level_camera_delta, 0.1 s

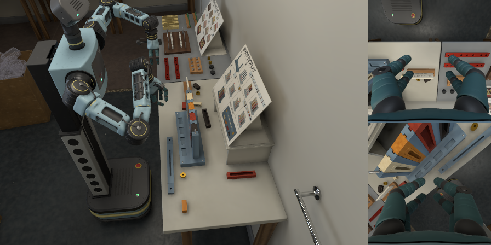R -147 919 1007, 34 94 -1, -58 20 -79, 15, tips 18 -16 132, 19 16 131, -19 16 131, -19 -15 131. L -208 939 1399, -1 100 0, -8 0 100, 69, tips 18 43 131, 19 -43 131, -19 -43 131, -19 43 131. Base. Camera 1180, -3 73 68, 100 4 0

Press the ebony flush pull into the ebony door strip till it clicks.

R499500500500500500501i500501501m500501500r500499500 L499499499500500500499t500501500i500500500m500500500r500501500 B516506500
